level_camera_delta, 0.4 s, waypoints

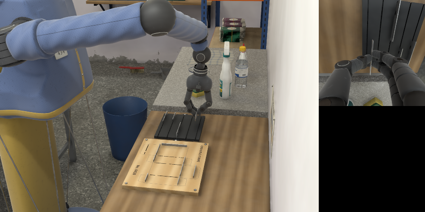R 134 870 1722, -7 100 2, -97 -8 21, 0, tips 0 -10 175, 15 8 177, -15 7 177. Base. Camera 936, -2 44 90, 100 4 0

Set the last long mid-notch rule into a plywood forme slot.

R464489412500547501501t500523487i500481490m500482491 B500500500
